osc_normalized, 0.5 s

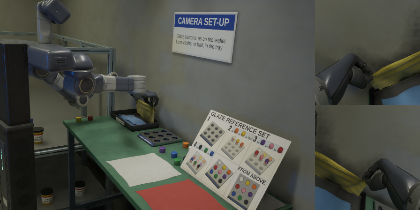R 723 22 136, 42 -2 -91, 89 -22 41, 0, tips 11 45 121, 24 46 124, 5 57 123, -10 43 56, -22 42 51. L 773 220 136, 39 -16 -91, -90 15 -42, 0, tips 16 -31 123, 23 -46 124, 6 -44 124, -10 -43 56, -22 -42 51. Base. Camera -525 -1304 627, 67 69 -26, 73 -68 6

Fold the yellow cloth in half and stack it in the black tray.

[-0.242, 0.050, -0.269, 0.020, 0.096, 0.002, 1.00, 0.000, 0.000, 0.000, 0.000, 0.000, 0.000, 0.000, 0.000, 0.000, 0.000, 0.000, 0.000, 0.000, 0.000, 0.000, -0.239, 0.050, -0.271, 0.022, 0.101, -0.011, 1.00, 0.000, 0.000, 0.000, 0.000, 0.000, 0.000, 0.000, 0.000, 0.000, 0.000, 0.000, 0.000, 0.000, 0.000, 0.000, 0.000, 0.000, 0.000]
